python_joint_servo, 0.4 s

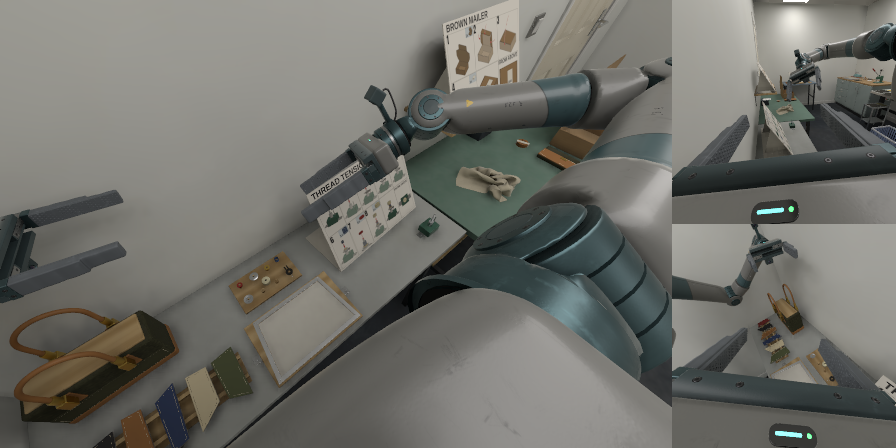R joints 26 91 -39 137 -48 31 -30, 416 -227 452, 25 86 -46, 77 -46 -44, 128. L joints 35 30 -19 105 -62 76 -46, 539 64 491, -15 -99 -7, -98 14 12, 128. Torso joints 915. Camera 113 -48 832, 47 -38 -80, -63 -78 0
right.servo_j([0.454, 1.586, -0.673, 2.389, -0.830, 0.542, -0.527])
right.gripper.move(0.128)
left.servo_j([0.606, 0.516, -0.332, 1.829, -1.076, 1.320, -0.797])
left.gripper.move(0.128)
torso.move(0.915)

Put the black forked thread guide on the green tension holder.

right.servo_j([0.244, 1.512, -0.760, 2.376, -0.617, 0.172, -1.090])
